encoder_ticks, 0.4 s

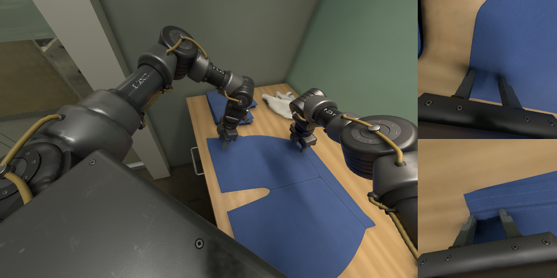R joints 87 -13 -129 32 -67 10 7, 696 -104 867, 24 -24 -94, -70 -71 0, 47. L joints 96 17 -124 89 -67 11 -64, 522 212 866, -12 12 -99, -70 -71 0, 46. Torso joints 755. Base. Head 32 52. Camera 113 39 1446, 53 32 -78, 52 -85 0
3035,1897,579,2415,1284,2159,2130,47,3142,2241,640,3058,1282,2171,1317,46,755,0,0,2048,2406,2635

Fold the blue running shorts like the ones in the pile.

3040,1920,598,2460,1285,2131,2145,35,3138,2233,642,3062,1280,2168,1329,34,755,0,0,2048,2406,2635
